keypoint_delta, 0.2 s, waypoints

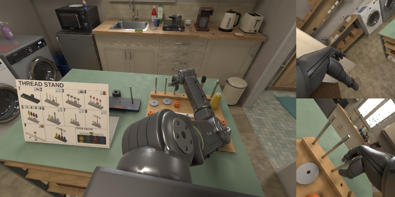R 167 522 682, 8 98 18, -16 -16 97, 22, tips 13 22 104, 20 57 105, 5 57 105, -8 33 55, -18 33 50. L -417 147 -172, 0 100 0, 99 0 -17, 81, tips 13 10 103, 18 -89 104, 3 -90 105, -11 -90 102, -24 -88 86. Base. Head -80 42. Camera 616, 0 67 74, 100 0 0

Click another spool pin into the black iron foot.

R500501500498497517503502485t500508500i500490500m500490500r500500500l500499500 L500500500 B500500501
